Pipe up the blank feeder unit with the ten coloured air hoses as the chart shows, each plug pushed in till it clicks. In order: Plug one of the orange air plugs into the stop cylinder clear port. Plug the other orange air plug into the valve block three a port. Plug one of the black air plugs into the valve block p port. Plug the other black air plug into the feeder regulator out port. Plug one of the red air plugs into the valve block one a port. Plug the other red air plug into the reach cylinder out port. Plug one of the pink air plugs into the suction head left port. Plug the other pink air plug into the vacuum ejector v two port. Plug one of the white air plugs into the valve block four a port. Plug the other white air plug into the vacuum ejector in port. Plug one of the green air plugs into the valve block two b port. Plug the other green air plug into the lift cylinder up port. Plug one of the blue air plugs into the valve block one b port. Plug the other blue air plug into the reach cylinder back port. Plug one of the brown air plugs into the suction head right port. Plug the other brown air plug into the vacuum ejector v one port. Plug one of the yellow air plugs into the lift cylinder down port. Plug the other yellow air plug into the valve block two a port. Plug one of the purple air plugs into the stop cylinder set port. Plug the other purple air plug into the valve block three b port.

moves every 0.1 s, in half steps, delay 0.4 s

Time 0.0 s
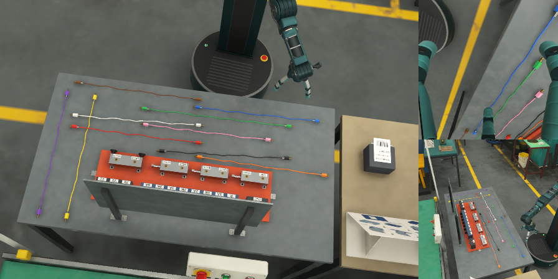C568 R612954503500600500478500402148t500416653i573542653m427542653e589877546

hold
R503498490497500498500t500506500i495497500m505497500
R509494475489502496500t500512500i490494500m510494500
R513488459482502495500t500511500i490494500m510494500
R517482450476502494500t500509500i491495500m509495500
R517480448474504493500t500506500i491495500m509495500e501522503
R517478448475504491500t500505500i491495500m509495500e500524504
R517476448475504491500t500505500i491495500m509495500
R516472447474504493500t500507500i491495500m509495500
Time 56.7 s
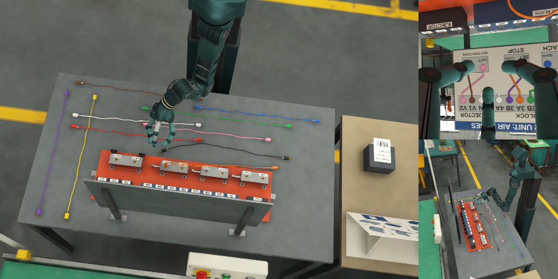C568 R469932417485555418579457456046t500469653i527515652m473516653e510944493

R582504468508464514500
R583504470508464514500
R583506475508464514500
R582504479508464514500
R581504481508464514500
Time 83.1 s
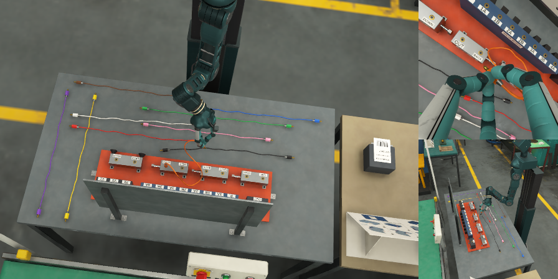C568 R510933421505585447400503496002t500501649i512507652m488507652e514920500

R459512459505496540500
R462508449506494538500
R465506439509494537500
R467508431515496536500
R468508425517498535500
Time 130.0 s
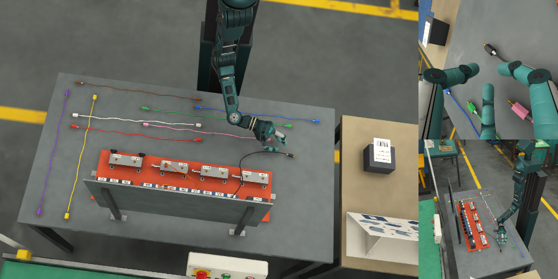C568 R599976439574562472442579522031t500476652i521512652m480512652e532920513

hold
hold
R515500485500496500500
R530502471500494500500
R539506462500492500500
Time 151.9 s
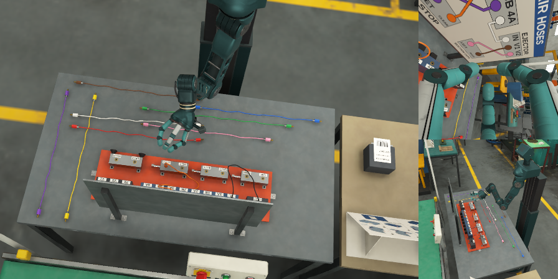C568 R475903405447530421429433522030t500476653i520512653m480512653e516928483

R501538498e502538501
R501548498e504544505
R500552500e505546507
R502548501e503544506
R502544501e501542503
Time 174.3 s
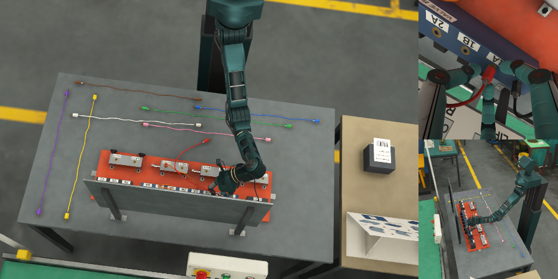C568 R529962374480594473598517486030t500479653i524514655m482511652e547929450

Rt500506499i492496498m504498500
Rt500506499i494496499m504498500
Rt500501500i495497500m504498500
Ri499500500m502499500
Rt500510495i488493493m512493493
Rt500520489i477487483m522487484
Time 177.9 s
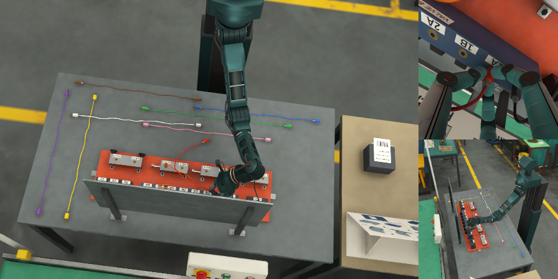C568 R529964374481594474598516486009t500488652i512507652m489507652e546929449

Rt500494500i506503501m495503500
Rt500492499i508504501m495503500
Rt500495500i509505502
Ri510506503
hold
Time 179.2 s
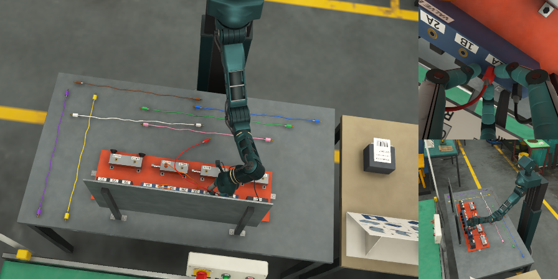C568 R529964374481594473598516486024t500479652i517510650m482511652e546929449

R532428534490494501500i495497499
R542432544481490501500i490494497
R549438548471488502500
R552448550465488501500i494497498
R554456551463492497500
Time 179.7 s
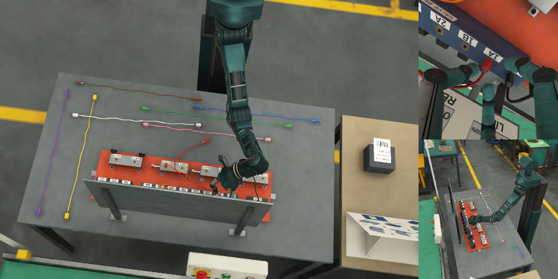C568 R534953378481593470598516487038t500477652i531518655m480512652e549931452

R556462552462494495500
R560464552463496493500
R559466551463496493500
R556470547464496494500
R548476541474496497500
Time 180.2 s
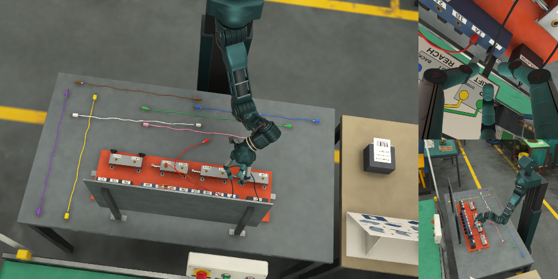C568 R548939391486579440599511492030t500477652i521512652m480512652e555942466

R540482531485498498500
R523490517492498498500
hold
R500502500500500500500
hold
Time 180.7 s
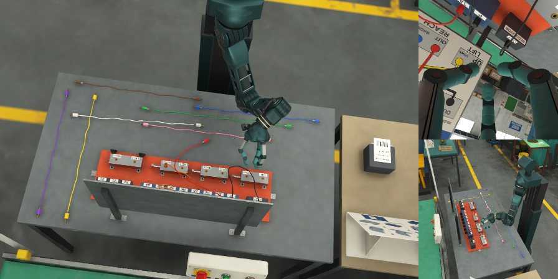C568 R562930402491561421600505493030t500477652i521512652m480512652e561948479

R500500500
B499500499
B495500493
B488500482
B479501468
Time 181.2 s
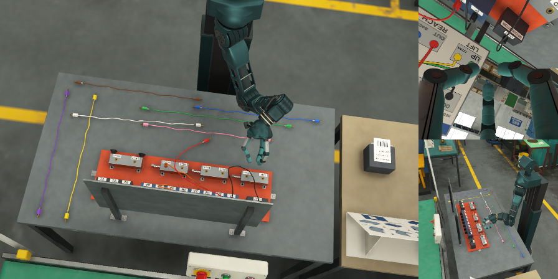C568 R563930403492560420600505493030t500477652i521512652m480512652e561949480

R497496505 B470501455
B462502446
B456502437
R501500503 B452503430
R499500502 B449504425
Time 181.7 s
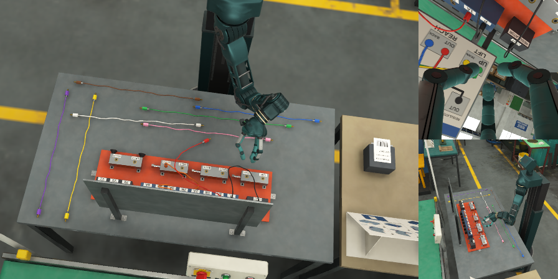C568 R552930409485560421599505484030t500477652i521512652m480512652e557949486

B448504423
B448504425
B450503429
B453503434
B458503440
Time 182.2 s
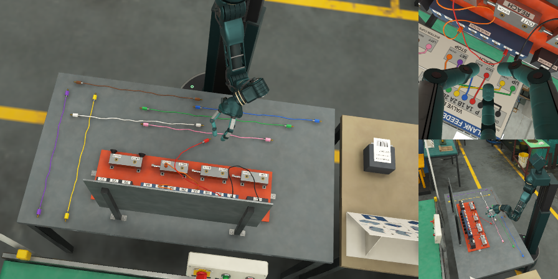C568 R522930435465560428591505459030t500477652i521512652m480512652e548949508

R500502496 B465502449
R500502496 B473501462
B482501474
R500502496 B490501485
R500502496 B497501491
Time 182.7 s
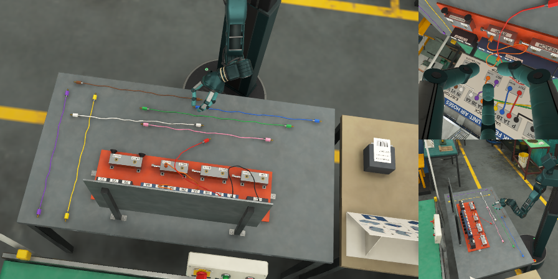C568 R504930465449560438579505439030t500477652i521512652m480512652e545949529

B500501484
B501501468
R497500501 B501501453
B500501441
R496500503 B500501433
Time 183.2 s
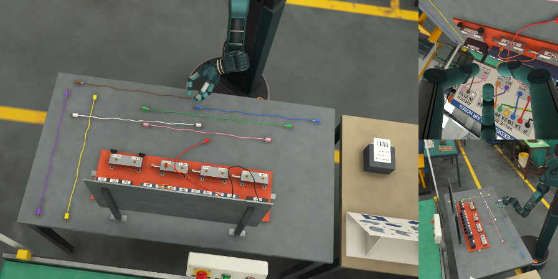C568 R499930472445560442575505434030t500477652i521512652m480512652e545949534

B500501429
B500501428
B500501431
B501501438
B501501448
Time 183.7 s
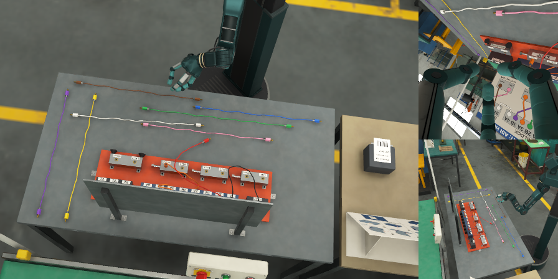C568 R477930485435560453561505421030t500477652i521512652m480512652e535949537

B500501460
R503500499 B500501475
B501501490
R504500497 B506501499
B515501501
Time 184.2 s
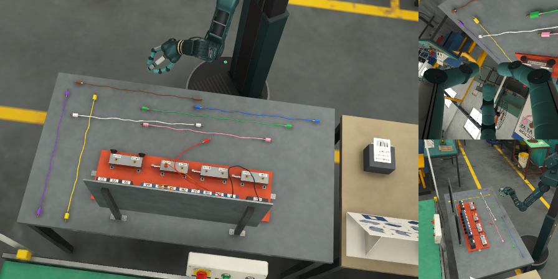C568 R453930508425560470540505408030t500477652i521512652m480512652e521949545

B525501499
B534500494
B542500491
B550500492
R498500499 B557499492
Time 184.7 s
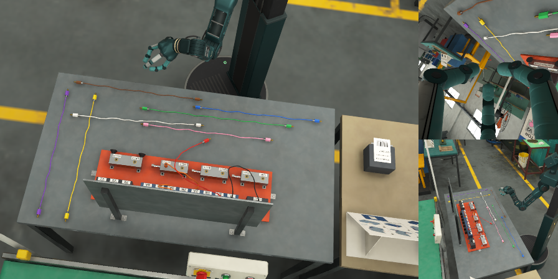C568 R451930507425559471540505408030t500477652i521512652m480512652e519949544

B562499492
B566499494
B569499496
B570498496
B569498496
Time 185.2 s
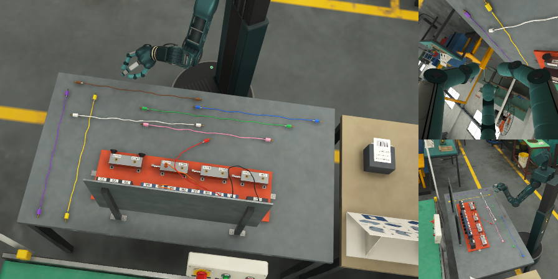C568 R423930495425560471539505408030t500477652i521512652m480512652e491949532

B568498498
B565498500
B561499501
B555499503
B548499502
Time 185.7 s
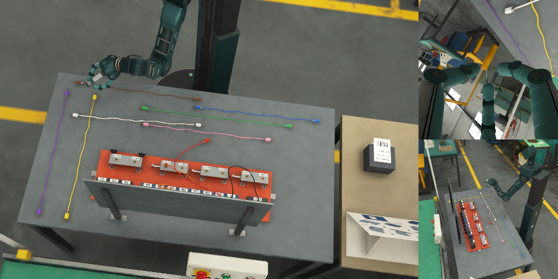C568 R388930481425560472538505408030t500477652i521512652m480512652e456949517

B540499502
B532499502
B522499502
B512499502
B504499505
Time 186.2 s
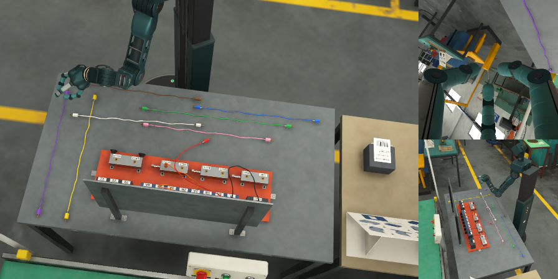C568 R362930470425560472538505408030t500477652i521512652m480512652e430949506

B500499512
B499499525
R501500498 B500499539
B500499552
B500499562
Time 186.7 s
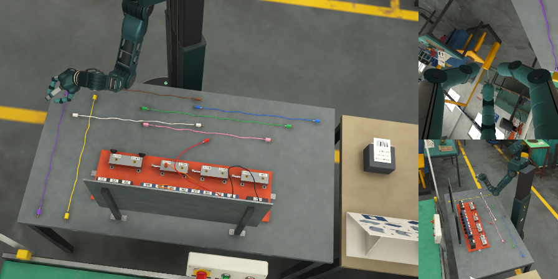C568 R358930466425560471540505408030t500477652i521512652m480512652e426949503

B500499569
R504498500 B500499573
B500499574
B500499572
B501499568
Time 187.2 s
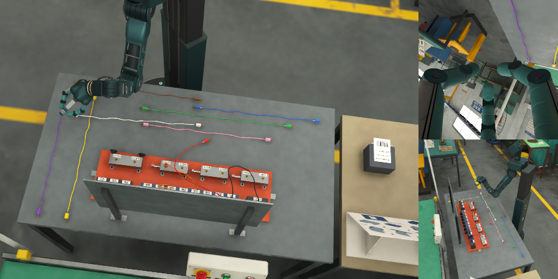C568 R377930447433560457557505418030t500477652i521512652m480512652e436949497

B501499561
B501499552
B500499540
R497500501 B500499525
B500499511
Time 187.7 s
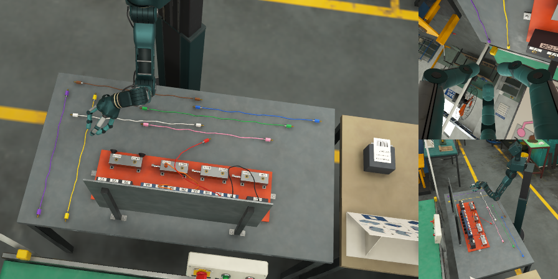C568 R407930428446560441576505435030t500477652i521512652m480512652e451949492

R496500503
hold
hold
hold
hold
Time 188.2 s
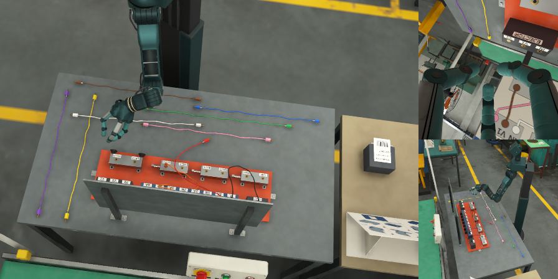C568 R418930424451560436581505442030t500477652i521512652m480512652e456949491

R508502502494494499500 B500500500
R515506506488490498500
R525510509482484499500
R531512510477480496500
R536514513473476494500
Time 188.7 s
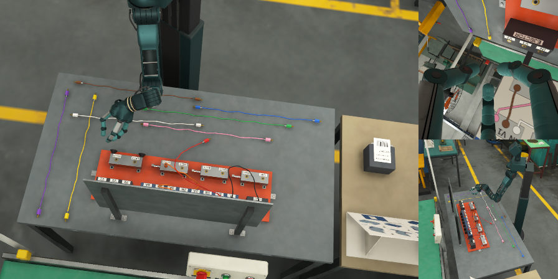C568 R418930424452559435582503443030t500477652i521512652m480512652e456949492

R536514513473476492500
R537514511473476487500
R537514511473478483500
R536514513474480481500
R534514512476482477500
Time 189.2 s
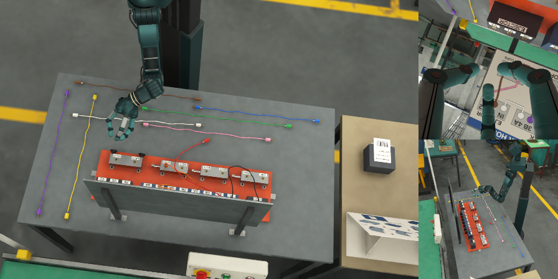C568 R427933427468545416591489460030t500477652i521512652m480512652e455957509

R532514509478484474500
R530514508480486470500
R529512509481488469500
R529512509483488468500
R527510508484490466500
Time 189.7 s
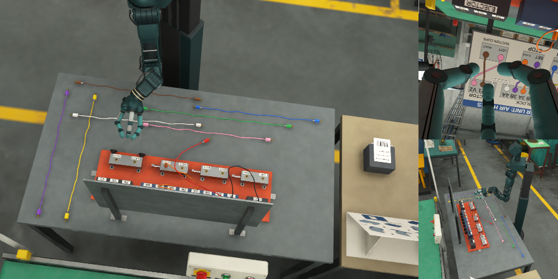C568 R437936429491527404592465481030t500477652i521512652m480512652e453961528

R527510508485492464500
R526510507488494464500
R524510506491496463500
R524510506493496464500
R525510505493496464500
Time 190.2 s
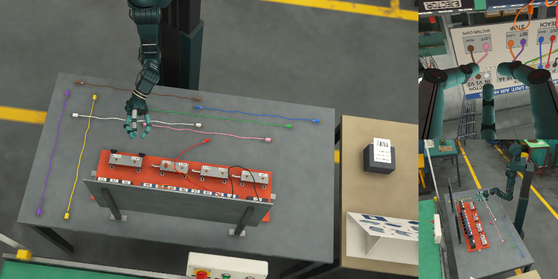C568 R445939431506512401577437497030t500477652i521512652m480512652e451961541

R524510506495496463500
R522508505496496461500
R522508505496498461500
R522510505498498462500
R522508505500498463500
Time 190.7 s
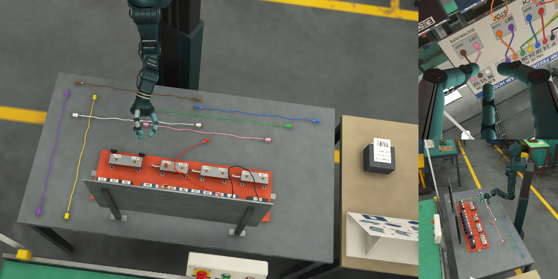C568 R451941433511502401554416504030t500477652i521512652m480512652e451960546

R522506505503500463500
R522506505503500463500
R522508505503498463500
R522508505503498463500
R520506504505500462500
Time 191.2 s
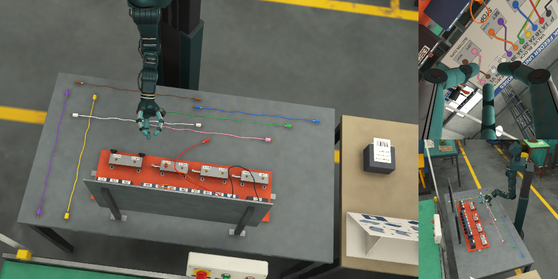C568 R458943434511496401518402506030t500477652i521512652m480512652e451959551

R519506506507500463500
R520506504507500463500
R522506505509500464500
R522506505510500465500
R522506505511500463500
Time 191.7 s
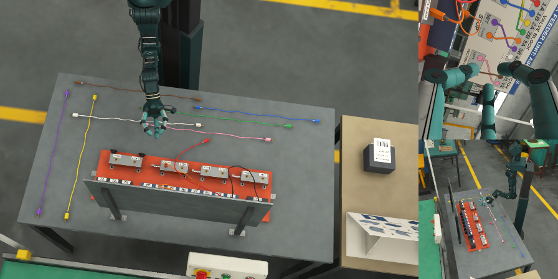C568 R463945436510496401483402502030t500477652i521512652m480512652e451959553

R520506504511498463500
R520506504512498466500
R522506505514498467500
R522504505517498466500
R522504505517500466500
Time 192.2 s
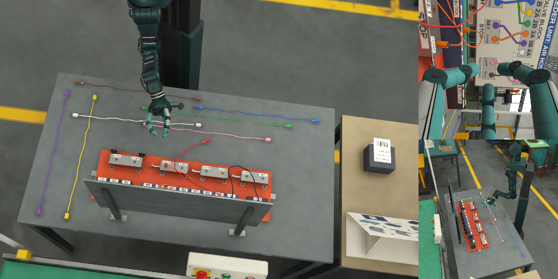C568 R469947437509502400450413494030t500477652i521512652m480512652e450959553

R520506504517500466500
R522506505518498467500
R522506505520496468500
R522506505522496469500
R520508504524496470500
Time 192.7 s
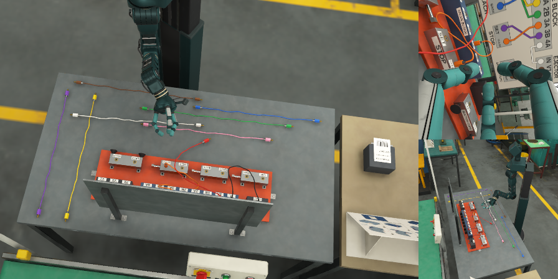C568 R475949439512514402426435482030t500477652i521512652m480512652e450959551

R522508505523496471500
R522508505523494471500
R523508504524494472500
R521510503528492474500
R523512504530490475500
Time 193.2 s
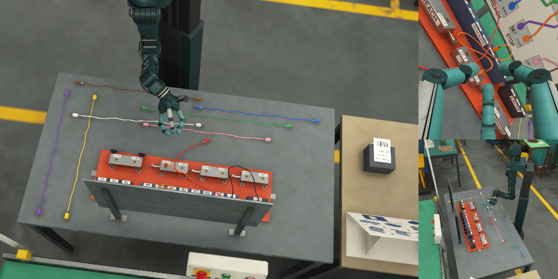C568 R481951440520529406412464470030t500477652i521512652m480512652e451960547

R522512505529490477500
R520512504531490478500
R520514504531488481500
R520516502530488483500
R520518502532488483500
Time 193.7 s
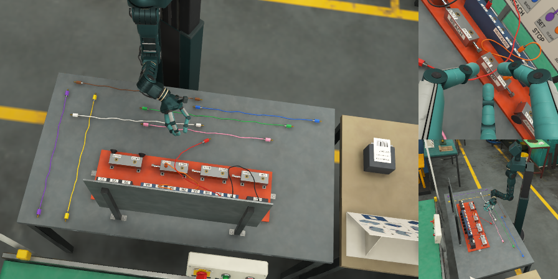C568 R488954442536545418409495458030t500477652i521512652m480512652e452961539

R517518503534486484500
R512520502533486486500
R511522501534486489500
R509522500534486489500
R507522499534486489500
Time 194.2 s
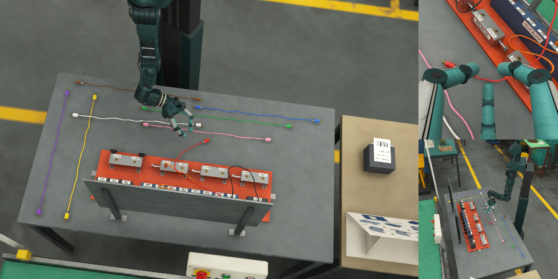C568 R493959444553559439416523451030t500477652i521512652m480512652e451961528

R507522499534486492500
R508522498534486492500
R508520498534488492500
R507520499536488493500
R507520499536486493500
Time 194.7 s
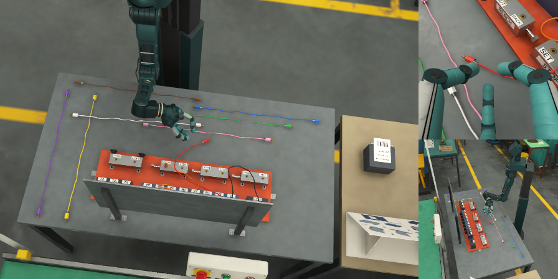C568 R496965445565568467426547452030t500477652i521512652m480512652e450959516

R507520499535486494500
R509518500533488493500
R511520501533488493500
R511522501532490495500
R512522502529492498500
